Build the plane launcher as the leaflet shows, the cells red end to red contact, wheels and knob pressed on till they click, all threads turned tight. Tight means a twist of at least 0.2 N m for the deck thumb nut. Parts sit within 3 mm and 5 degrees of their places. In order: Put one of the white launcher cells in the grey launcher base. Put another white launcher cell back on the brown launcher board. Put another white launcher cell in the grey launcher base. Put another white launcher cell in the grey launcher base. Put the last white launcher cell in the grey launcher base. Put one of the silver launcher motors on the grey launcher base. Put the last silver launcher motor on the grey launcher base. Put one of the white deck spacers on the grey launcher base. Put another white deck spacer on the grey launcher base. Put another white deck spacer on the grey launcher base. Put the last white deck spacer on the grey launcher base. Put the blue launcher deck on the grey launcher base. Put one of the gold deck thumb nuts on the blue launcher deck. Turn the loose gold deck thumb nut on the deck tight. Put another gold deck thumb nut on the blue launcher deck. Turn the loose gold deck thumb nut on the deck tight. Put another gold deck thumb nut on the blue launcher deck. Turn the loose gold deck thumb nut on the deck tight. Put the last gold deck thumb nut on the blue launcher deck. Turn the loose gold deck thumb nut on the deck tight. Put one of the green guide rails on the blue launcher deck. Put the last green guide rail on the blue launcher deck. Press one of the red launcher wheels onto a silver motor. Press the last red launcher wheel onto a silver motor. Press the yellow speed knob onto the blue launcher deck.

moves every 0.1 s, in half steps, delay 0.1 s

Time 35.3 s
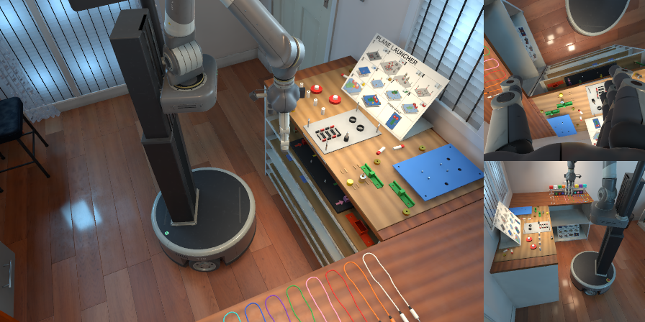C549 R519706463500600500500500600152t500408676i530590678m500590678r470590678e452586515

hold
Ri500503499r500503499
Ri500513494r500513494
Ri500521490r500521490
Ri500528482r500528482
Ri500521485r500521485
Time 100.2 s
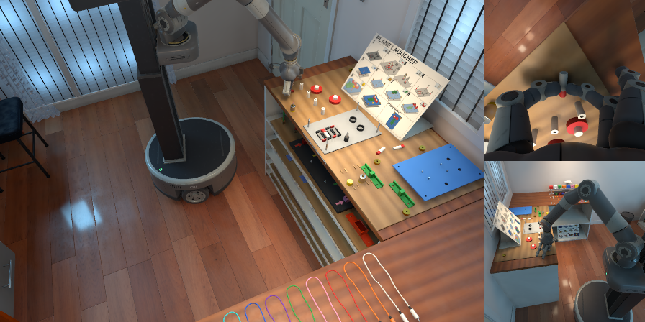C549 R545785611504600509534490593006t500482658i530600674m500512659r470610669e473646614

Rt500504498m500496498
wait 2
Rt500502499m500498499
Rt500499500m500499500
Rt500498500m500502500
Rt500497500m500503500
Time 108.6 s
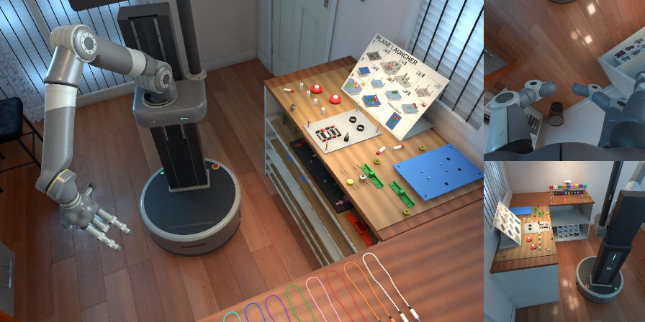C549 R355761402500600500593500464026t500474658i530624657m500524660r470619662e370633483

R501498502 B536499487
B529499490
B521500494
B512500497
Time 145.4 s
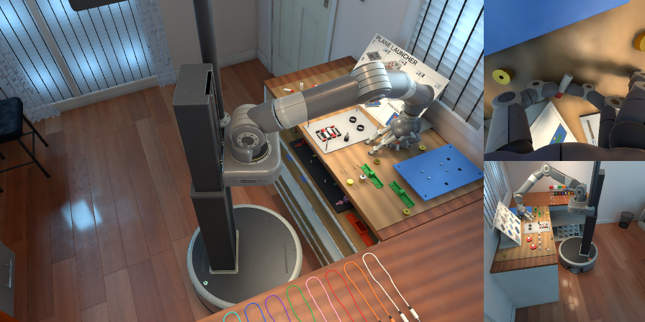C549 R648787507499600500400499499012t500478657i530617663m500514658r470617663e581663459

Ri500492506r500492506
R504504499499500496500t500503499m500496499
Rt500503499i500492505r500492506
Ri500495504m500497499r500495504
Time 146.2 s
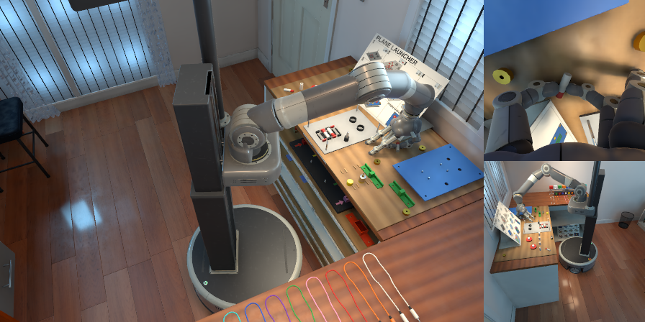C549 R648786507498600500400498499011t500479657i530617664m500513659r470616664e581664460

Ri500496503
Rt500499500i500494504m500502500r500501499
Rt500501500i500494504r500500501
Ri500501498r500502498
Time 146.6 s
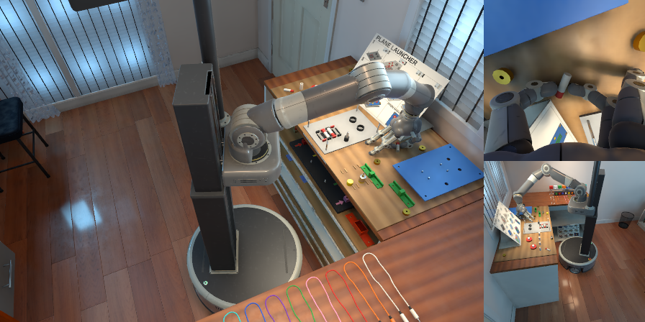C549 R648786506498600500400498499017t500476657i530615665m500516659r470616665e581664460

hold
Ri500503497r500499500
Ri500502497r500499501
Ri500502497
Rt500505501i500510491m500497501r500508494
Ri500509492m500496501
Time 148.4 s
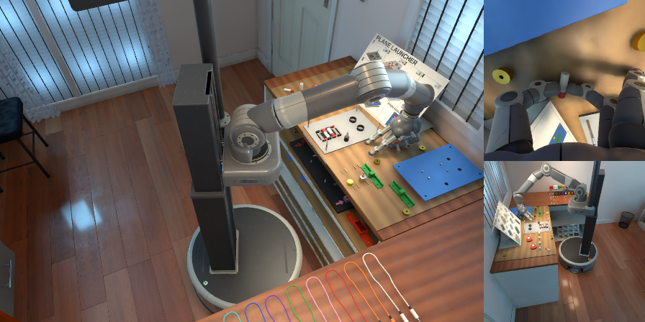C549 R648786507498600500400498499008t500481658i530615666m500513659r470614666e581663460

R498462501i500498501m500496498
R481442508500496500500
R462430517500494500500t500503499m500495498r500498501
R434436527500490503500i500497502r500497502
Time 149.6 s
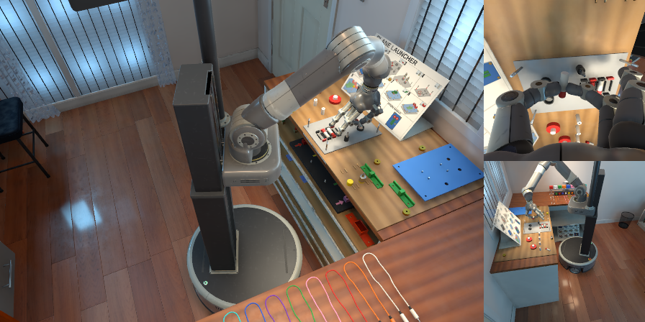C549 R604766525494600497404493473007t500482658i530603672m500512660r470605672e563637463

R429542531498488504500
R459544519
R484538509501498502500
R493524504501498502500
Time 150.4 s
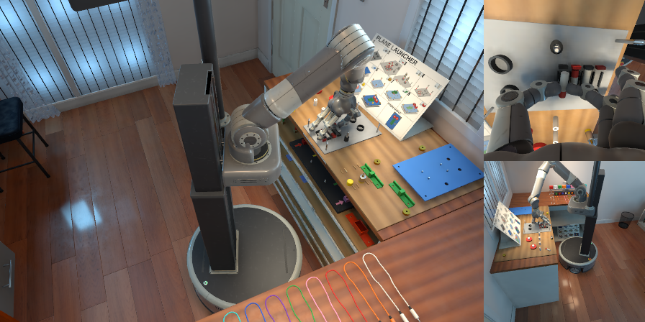C549 R588778533491600496407490464007t500482658i530599674m500512660r470605672e566641471

R498502501
hold
hold
hold
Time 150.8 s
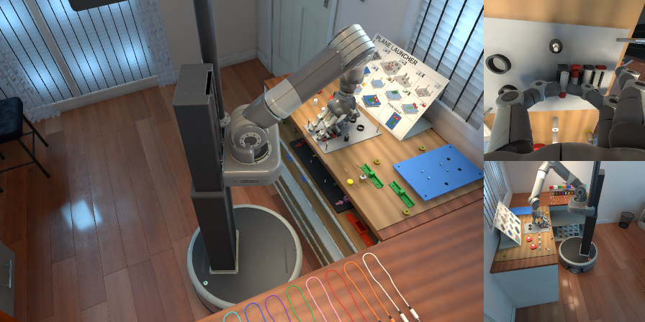C549 R587779533491600496407490464007t500482658i530599674m500512660r470605672e566641471

R500506500500494500500
R501512502501488502500
R501512502501490502500
R500508500
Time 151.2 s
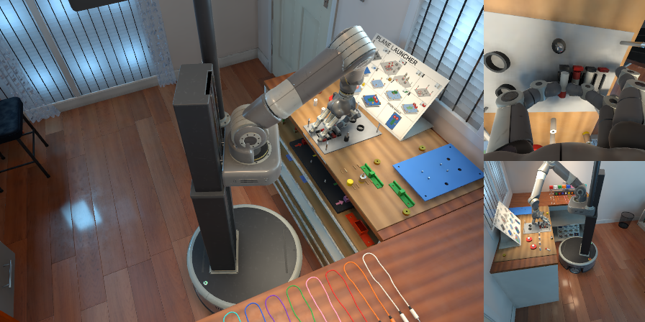C549 R587781533491599496409490459007t500482658i530600674m500512660r470605672e567642471

hold
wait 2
R500502500t500501499m500497498
Rt500501500m500499500
Rt500498500m500502500
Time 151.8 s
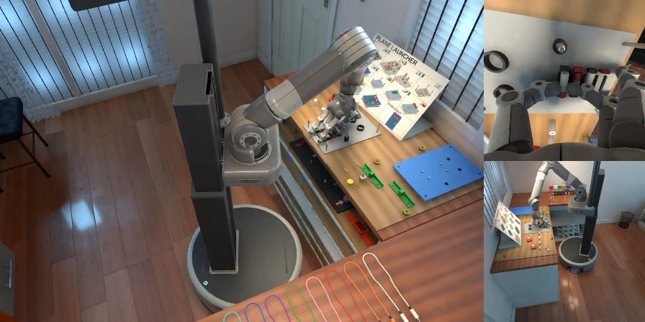C549 R587782533491599496410490458007t500482658i530600674m500512660r470605672e568643471

R500496500t500497500m500503500
R502488499t500496500m500504500
R503482497t500495500i500507496m500506500r500506496
R503484497t500498500i500515491r500512491
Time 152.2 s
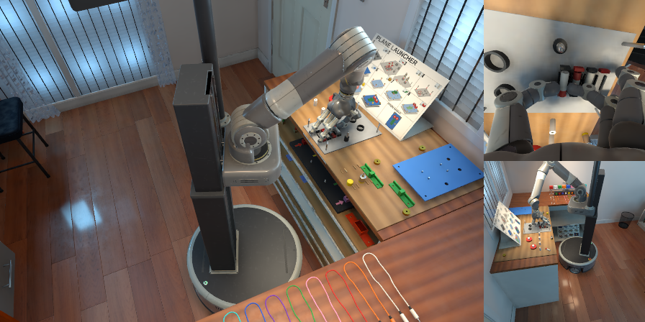C549 R588781533491599496410490458012t500480658i530600674m500515660r470605672e567643471

R502490499i500516490r500513491
Ri500515490r500513490
Ri500512491r500509493
Ri500509493r500505495
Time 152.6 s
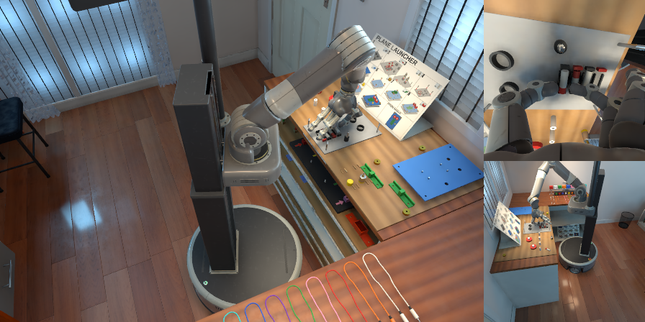C549 R588778533491599496410490458019t500478658i530615664m500520660r470619662e566641470

Rr500505496
Rt500505500i500503497m500495500
Ri500501499
R500502500t500505500m500494500
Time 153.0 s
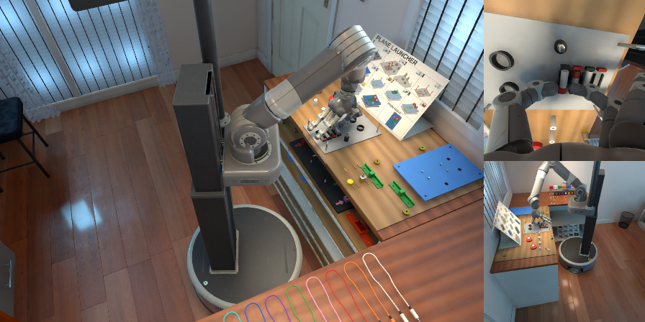C549 R588778533491599496410490458018t500478658i530624658m500519660r470622660e566641470

Rt500504500m500494500
R500502500t500503500m500494500
R499504498t500503500m500494500
R499504498t500504500m500494500
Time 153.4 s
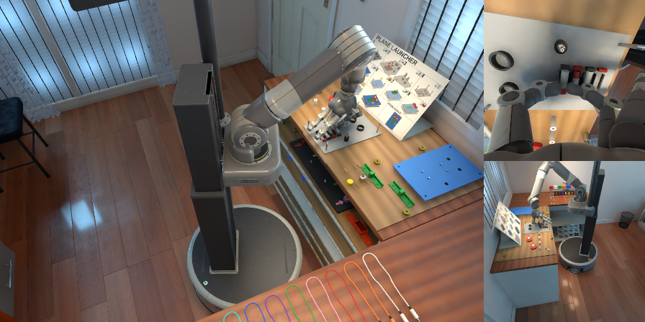C549 R588779533491599496410490458005t500483658i530625657m500512661r470623659e567642470

R500510500t500504500
R500518500t500505500
R500522500t500506496i500497503m500488493r500500499
R500522500t500513491i500494506m500478485r500497503
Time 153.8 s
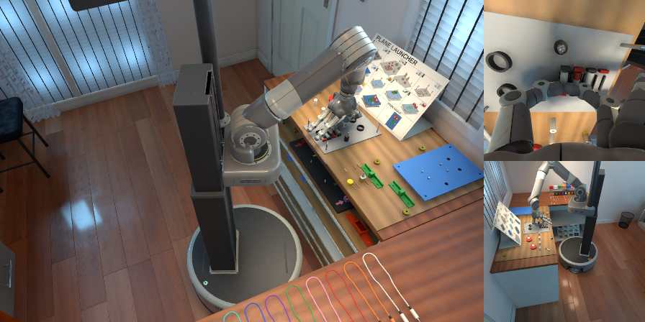C549 R588781533491599496410490458000t500486658i530625657m500508660r470623659e567643471

R499518498t500515490i500493506m500475483r500494505
R497516497t500512493i500492506m500480488r500494505
R497516497t500509495i500492506m500484492
Rt500507497i500493505m500487495
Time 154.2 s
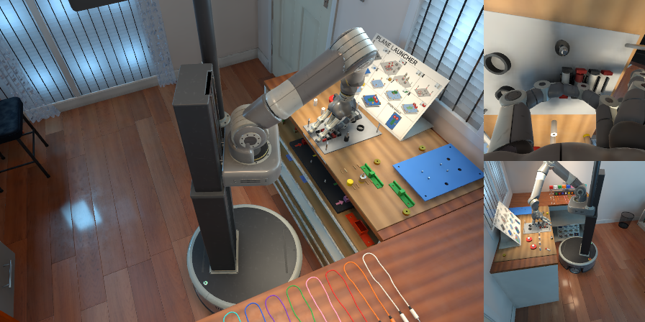C549 R588782533491600496410490458000t500488656i530618663m500505657r470617664e568644471

Rt500505498i500494504m500491497r500499500
Rt500503500i500497502m500494500r500501499
R499512498t500502501i500499500m500497501r500503497
R497494500t500498501i500504497m500502502r500507495
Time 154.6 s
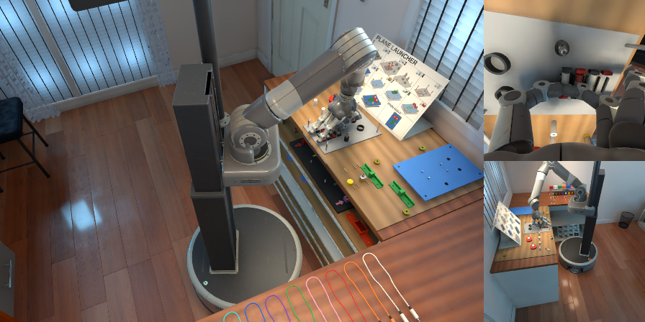C549 R588782533491600496410490458000t500487656i530611668m500505656r470612667e568644471

R494472505500506500500t500492502i500510493m500512503r500508493
R481460530502528499500t500488501i500512491m500517501r500507494
R466462555500550497500t500489501i500510492m500516501
R457476573500560497500r500506496
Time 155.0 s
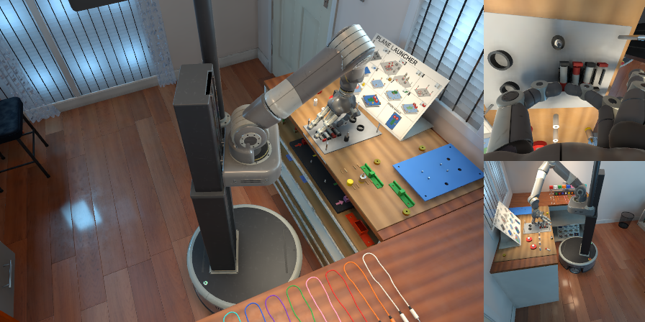C549 R586777536491600497406491467009t500481658i530619662m500514659r470615665e565640472

R457486579500564497500t500496500
R457490576500568497500r500505496
R454494576500568497500i500501499r500507494
R454498576500566497500
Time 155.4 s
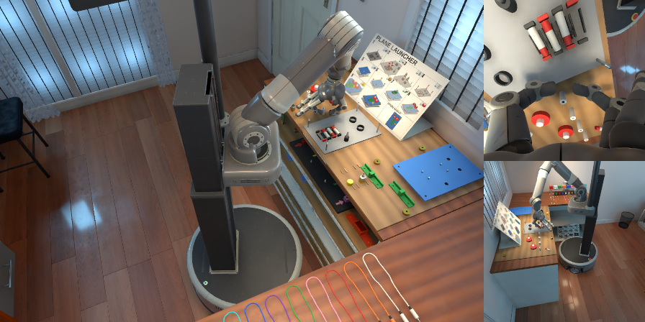C549 R577773553493600501402493516026t500474658i530624658m500524660r470619662e559637484

R456498577500566497500
R456498577499566498500
R456498577499566498500
R456500577499566498500
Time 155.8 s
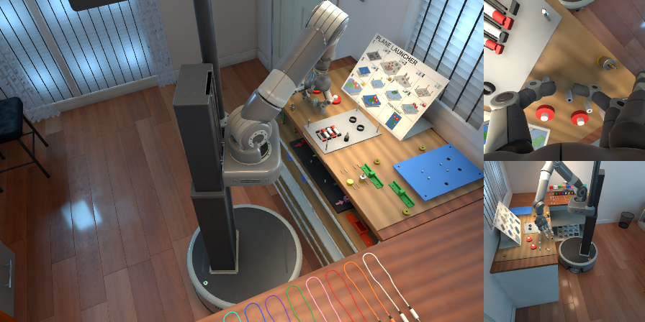C549 R567773570496600503423495563027t500473658i530625657m500524660r470624657e552636498

R454500579499566498500
R453500577499566498500
R454502576499566498500
R457504576499568498500
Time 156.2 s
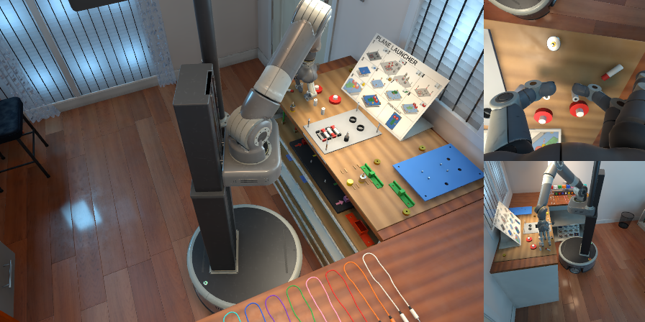C549 R557773588499600502464497593027t500473658i530625657m500524660r470624657e543639513

R457506576499566498500
R457514573497562500500
R462520567497556500500
R477526546500540500500
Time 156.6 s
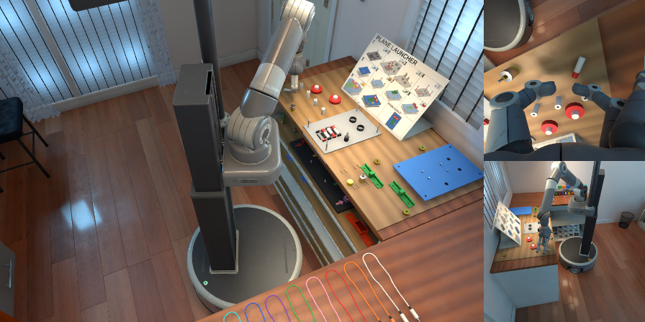C549 R547775605500600500515500599027t500473658i530625657m500524660r470624657e534645528

R490526522502520499500
R501520504502508499500
R503512500
hold
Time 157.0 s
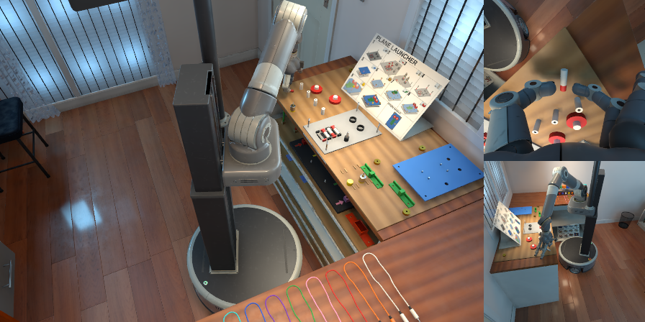C549 R544780612500600499535501594027t500473658i530625657m500524660r470624657e530651534

hold
hold
hold
R502512499501498502500
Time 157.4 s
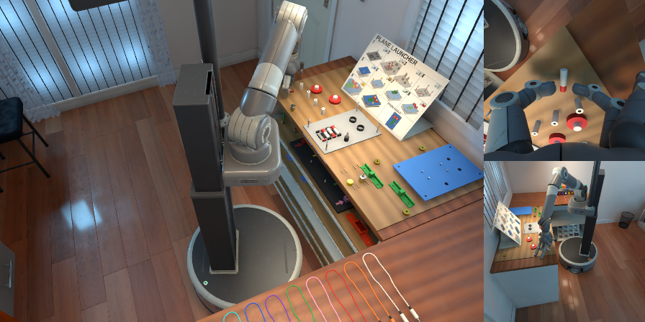C549 R544781611500600500535500594027t500473658i530625657m500524660r470624657e531651534

R504524499
R504526499
R500520500
R499514498
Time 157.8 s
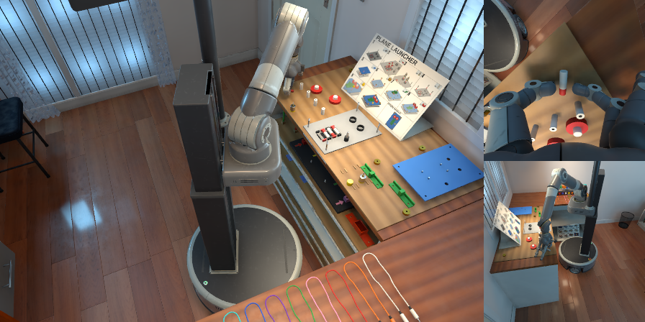C549 R545785611500600500534500594027t500473658i530625657m500524660r470624657e532654535

R500508500
hold
hold
Rt500506500m500495500
hold
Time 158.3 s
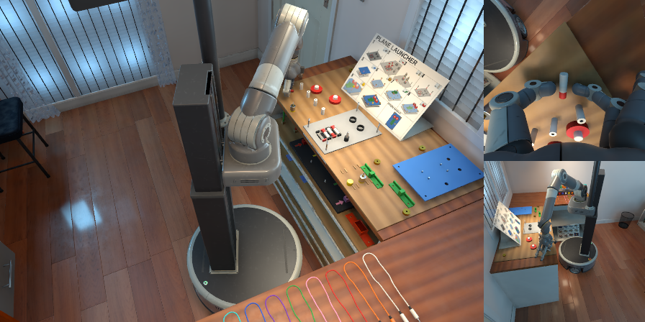C549 R545787611500600500534500594027t500473658i530625657m500524660r470624657e532655536

hold
Rt500504500m500495500
Rm500495500
Rt500503500
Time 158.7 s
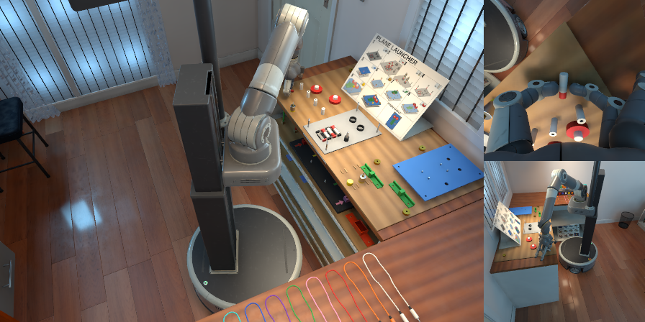C549 R545787611500600500534500594016t500478658i530625657m500518660r470624657e532655536

R500502500t500504500m500495500
Rt500504500m500495500
Rt500504500
Rt500500499m500499499
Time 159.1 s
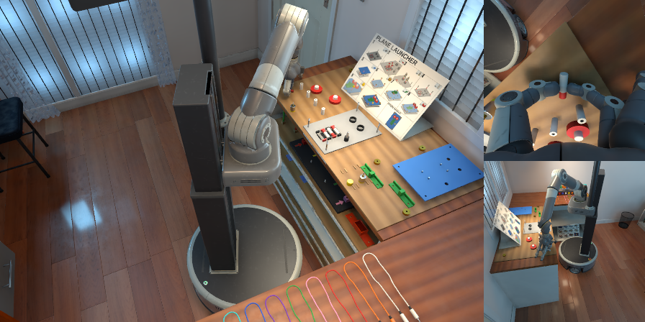C549 R545787611500600500534500594010t500480658i530625657m500514660r470624657e532655536

Rt500502498i500496504m500497497r500498502
Ri500493506m500496497r500493506
Rt500503499i500493506m500495498r500491508
Ri500492506m500496499r500491507
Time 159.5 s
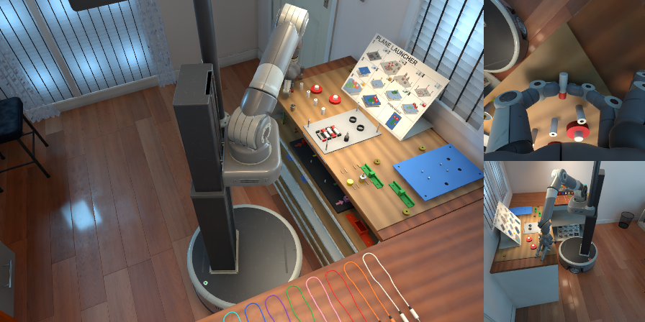C549 R545787611500600500534500594009t500480657i530621661m500513659r470621660e532655536

R500496500i500492506r500493505
R500490500i500492506r500495504
R500480497t500504499i500492505m500495498
R500470497i500493505
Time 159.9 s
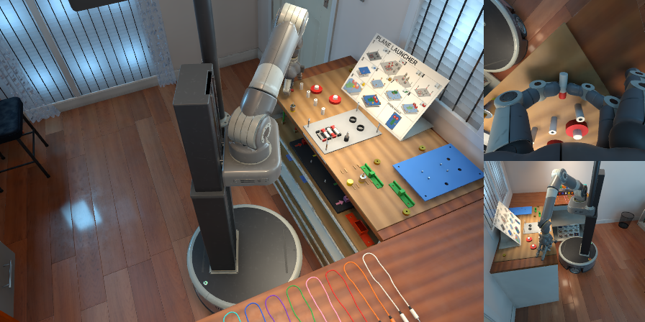C549 R545785611500600500534500594009t500481658i530612667m500513660r470611668e532654536

R502456490500504500500
R508438475500508500500i500494503
R515432450500514500500i500498501
R525440421503522500500
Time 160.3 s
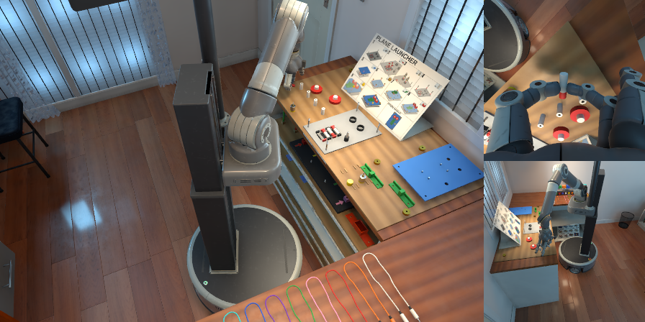C549 R546774607500600501538499593008t500481658i530604672m500513660r470611668e531647531

R530458403503528500500i500497501
R532474393502530499500i500497501
R533486390502532499500
R533494390502532499500i500498501
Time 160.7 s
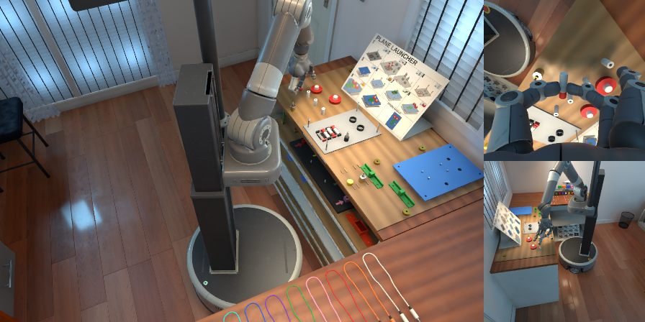C549 R553766585502600503557496582008t500481658i530601673m500513660r470611668e530632515

R533498390502532499500
R534498389500532497500
R534500389500532497500
R533502390500532497500
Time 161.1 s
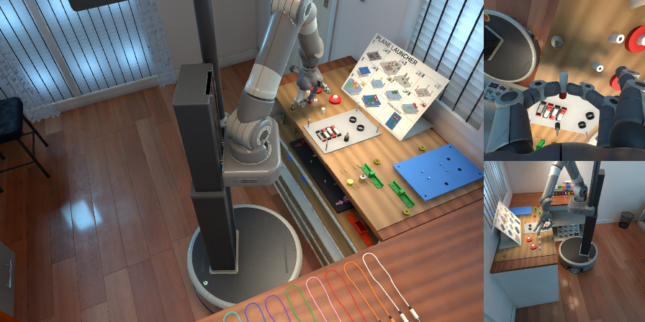C549 R560765561504600505575494565008t500481658i530600674m500513660r470611668e527622502

R534506392500532497500
R534514392500530497500
R529526404500528497500
R525538421500522497500
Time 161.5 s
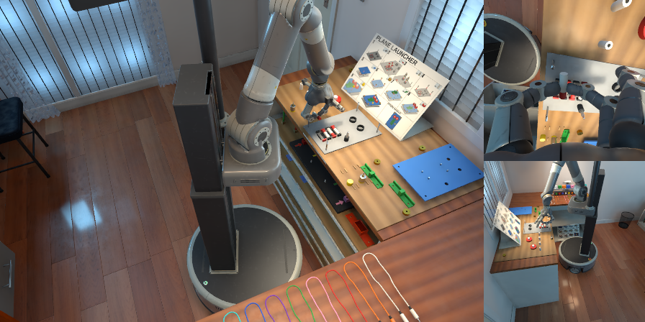C549 R568768537508600505589491545008t500481658i530600674m500513660r470611668e526618492

R517544446500516497500
R508540472
R504528489
R503516495
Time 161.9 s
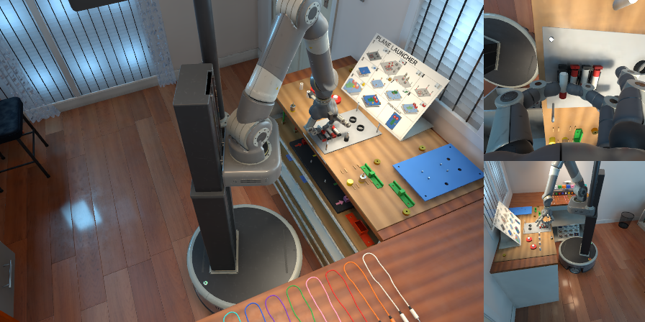C549 R571777527509599504593490536008t500481658i530600674m500513660r470611668e531620492

R503508497500500500500
R500506497
R500504497
R502504499
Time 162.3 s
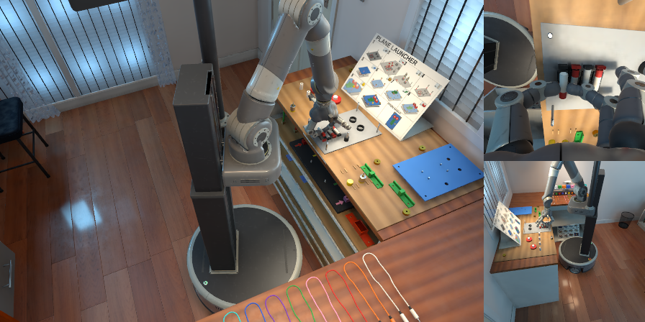C549 R571779526509599504593490536008t500481658i530600674m500513660r470611668e533621493

R502502499
hold
hold
R498506501497500500500
R500514503
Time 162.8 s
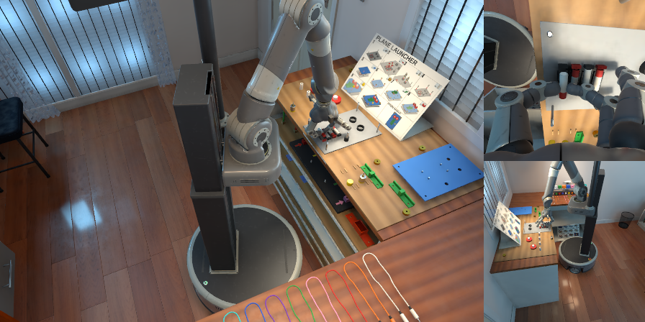C549 R571779526509599504593490536008t500481658i530600674m500513660r470611668e533621494

R500514503
R500508500
hold
R500500500500502500500
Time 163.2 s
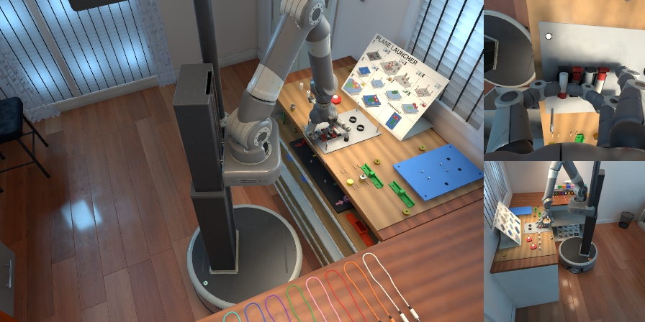C549 R571782526509600503593490536008t500481658i530600674m500513660r470611668e534623496

hold
hold
Rt500502499m500496498
R500502500t500501500m500499500
Rt500499500m500501500
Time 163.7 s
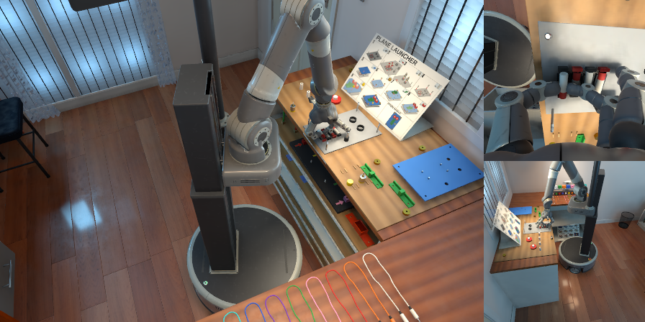C549 R571782526509600503593490536008t500481658i530600674m500513660r470611668e534623496

R500496500t500498500m500502500
R497486500t500496500m500504500
R496478498t500495500m500504500
R497480500t500498500i500510494m500505500r500506496
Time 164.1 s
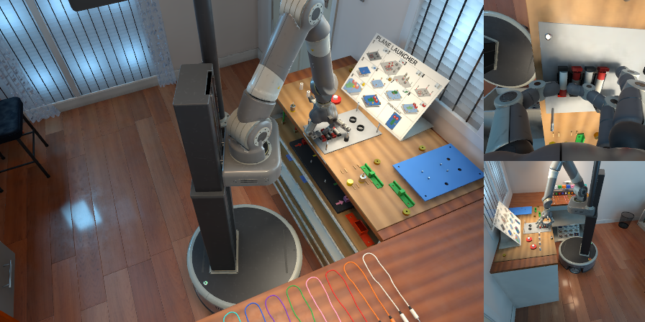C549 R571781526509600503593490535012t500479658i530600674m500515660r470611668e533622496

R498488501i500516490r500507495
R498496501i500519488r500507495
Ri500516489r500508494
Ri500510492
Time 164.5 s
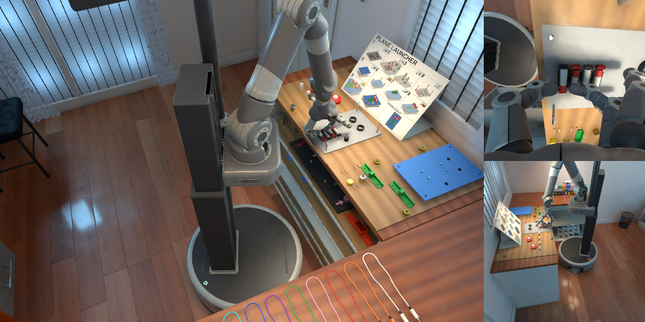C549 R571778526509600503593490535019t500477658i530613666m500520660r470617664e531621494

Ri500505495r500506494
Rt500505500i500502498m500495500r500505496
hold
R500502500t500505500m500495500
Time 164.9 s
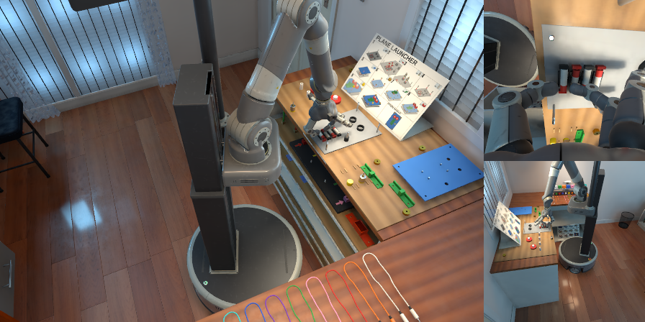C549 R571778526509600503593490536018t500478658i530620661m500519660r470621661e531621494

Rt500504500m500495500
R500502500t500504500m500495500
R500502500m500495500
R500504500t500504500m500495500
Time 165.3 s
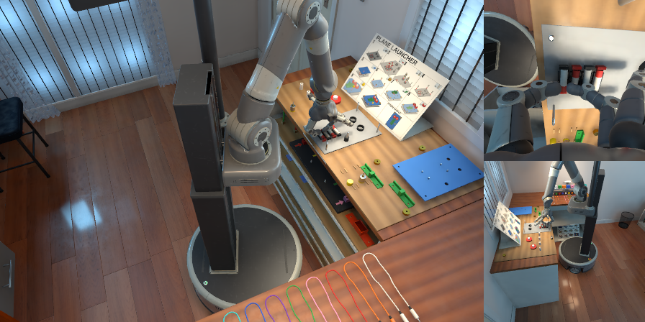C549 R571778526509600503593490536006t500483658i530621660m500513660r470625657e531621494

R500512500t500505500m500495500
R500520500t500505499
R499522498t500505499
R499520498t500503498i500502498m500495498r500498502
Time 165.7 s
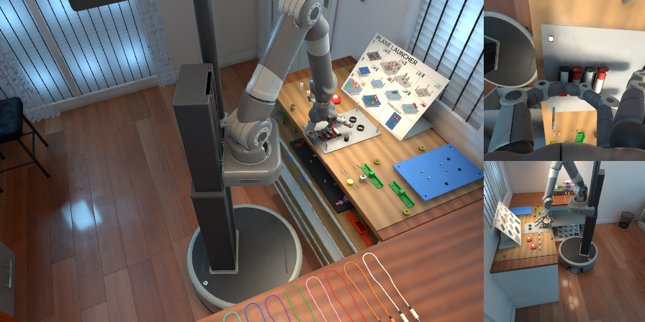C549 R571781526509600503593490536000t500487659i530621660m500508660r470625657e533622496

R502520499i500501499m500495498r500496503
R503518500
R503518500i500501499
Ri500501499r500497502
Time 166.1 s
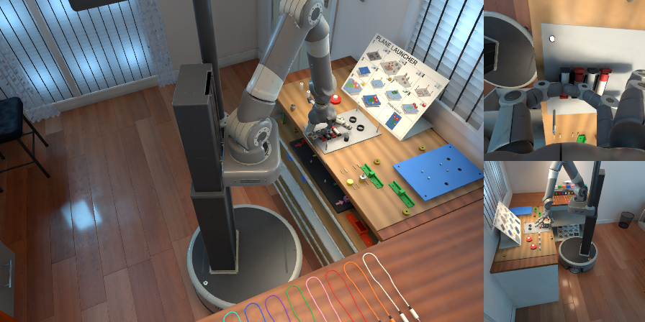C549 R570782526509599503593490535000t500487657i530620661m500506657r470621660e534623497

hold
hold
R503494500t500501500i500504497m500499501
R501472504500496500500t500493502i500505496m500508503r500502499
R488448520500486500500t500485502m500519501r500505496
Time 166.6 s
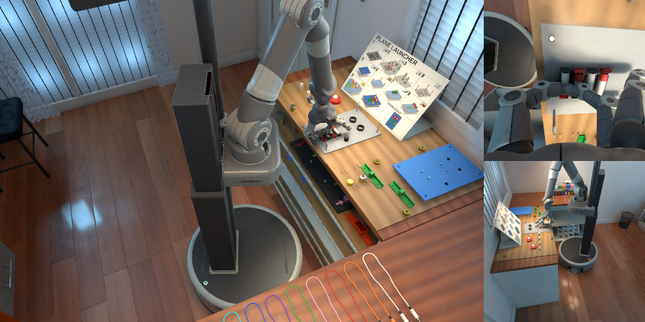C549 R571782526509600503593490536000t500487657i530619662m500507659r470618662e534623496

R475436542498472501500t500483501i500504496m500521501r500506495
R463448568500456503500t500486500
R453466587498446504500i500503497
R450480595497440503500i500504496
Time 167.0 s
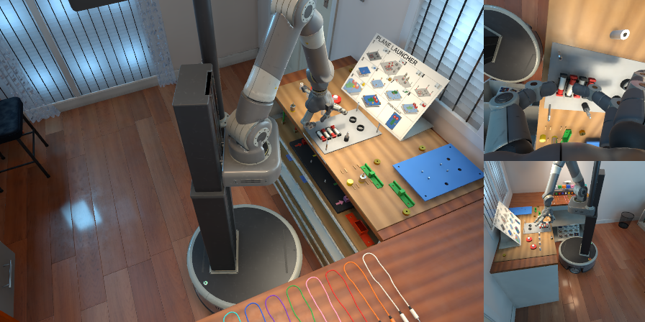C549 R566770536508600505583491555030t500472658i530622660m500526660r470624657e527618491

R447490598497438503500
R447498598497438503500
R450500595500440503500i500503497
R453504587500446503500
